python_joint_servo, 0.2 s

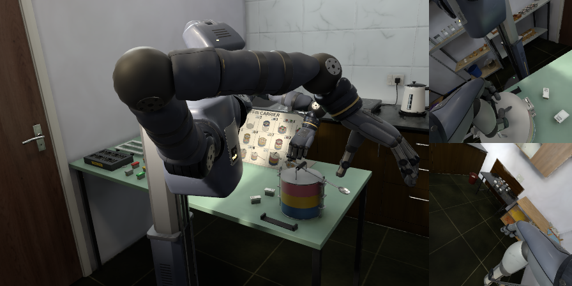R joints -6 130 26 121 105 -56 50, 464 -269 464, 0 0 -100, 100 0 0, 96, tips 15 -12 123, 21 106 124, 4 106 125, -13 107 122, -28 104 102. L joints 48 94 -62 118 124 -85 -90, 268 368 217, -16 6 -99, 38 93 0, 9, tips 17 -30 107, 18 -64 108, 7 -44 74, -10 -40 66, -21 -39 59. Torso joints 769. Base. Camera 362 -941 764, -29 90 -33, 96 28 -7
right.servo_j([-0.109, 2.276, 0.451, 2.109, 1.833, -0.972, 0.873])
right.gripper.move(0.096)
right.move_thumb(0.015, -0.012, 0.123)
right.move_index(0.021, 0.106, 0.124)
right.move_middle(0.004, 0.106, 0.125)
right.move_ring(-0.013, 0.107, 0.122)
right.move_little(-0.028, 0.104, 0.102)
left.servo_j([0.832, 1.649, -1.077, 2.062, 2.158, -1.489, -1.574])
left.gripper.move(0.009)
left.move_thumb(0.017, -0.030, 0.107)
left.move_index(0.018, -0.064, 0.108)
left.move_middle(0.007, -0.044, 0.074)
left.move_ring(-0.010, -0.040, 0.066)
left.move_little(-0.021, -0.039, 0.059)
torso.move(0.769)
base.move(0.000, 0.000, 0.000)

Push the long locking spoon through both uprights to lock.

right.servo_j([-0.110, 2.277, 0.452, 2.108, 1.833, -0.972, 0.873])
left.servo_j([0.833, 1.648, -1.076, 2.059, 2.159, -1.491, -1.576])
left.move_little(-0.021, -0.040, 0.059)
